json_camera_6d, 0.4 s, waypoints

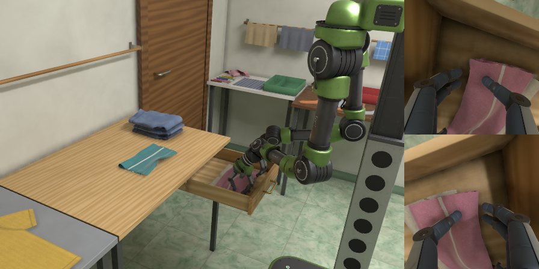R 264 186 1816, -6 91 42, 77 31 -55, 35, tips 0 -27 145, 12 26 146, -12 26 146. L 177 251 1660, -7 91 41, -96 -17 22, 36, tips 0 27 146, 12 -25 147, -12 -26 147. Base. Camera 1631, 5 -91 -41
{"right": {"position": [0.264, 0.186, 1.816], "rotation": [0.629, -0.291, 0.721, 0.775, 0.309, -0.551], "gripper": 0.035, "thumb": [0.000, -0.027, 0.145], "index": [0.012, 0.026, 0.146], "middle": [-0.012, 0.026, 0.146]}, "left": {"position": [0.177, 0.251, 1.660], "rotation": [-0.269, 0.383, -0.884, -0.961, -0.171, 0.219], "gripper": 0.036, "thumb": [0.000, 0.027, 0.146], "index": [0.012, -0.025, 0.147], "middle": [-0.012, -0.026, 0.147]}, "base": [0.000, 0.000, 0.000]}

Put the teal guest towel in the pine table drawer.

{"right": {"position": [0.270, 0.151, 1.797], "rotation": [0.630, -0.300, 0.717, 0.777, 0.262, -0.573], "gripper": 0.037, "thumb": [0.000, -0.029, 0.145], "index": [0.012, 0.028, 0.146], "middle": [-0.012, 0.028, 0.146]}, "left": {"position": [0.183, 0.216, 1.642], "rotation": [-0.269, 0.372, -0.888, -0.963, -0.119, 0.242], "gripper": 0.038, "thumb": [0.000, 0.029, 0.146], "index": [0.012, -0.028, 0.147], "middle": [-0.012, -0.028, 0.147]}, "base": [0.000, 0.000, 0.000]}
